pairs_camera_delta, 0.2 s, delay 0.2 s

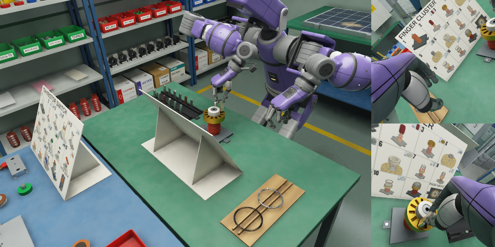R 147 -98 1193, 5 81 58, -99 13 -10, 2, tips 15 35 124, 16 59 126, 6 45 63, -10 43 56. L 324 -5 987, 7 81 58, 96 -20 17, 33, tips 15 -22 124, 24 -71 125, 6 -71 125, -10 -40 66. Base. Camera 794, -7 -81 -58

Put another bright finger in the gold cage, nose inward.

R: position x=+0 y=+6 z=+3 rotation rx=+0.0 ry=+1.7 rz=+2.0 grip=-2 thumb thumb_x=+2 thumb_y=+11 thumb_z=-3 index index_x=+2 index_y=-11 index_z=-4 middle middle_x=+0 middle_y=+0 middle_z=+0 ring ring_x=+0 ring_y=+0 ring_z=+0 | L: position x=+0 y=+0 z=+0 grip=+1 thumb thumb_x=+0 thumb_y=+0 thumb_z=+0 index index_x=+0 index_y=+0 index_z=+0 middle middle_x=+0 middle_y=+0 middle_z=+0 ring ring_x=+0 ring_y=+0 ring_z=+0 | base forward=+0 left=+0 turn_left=+0.0
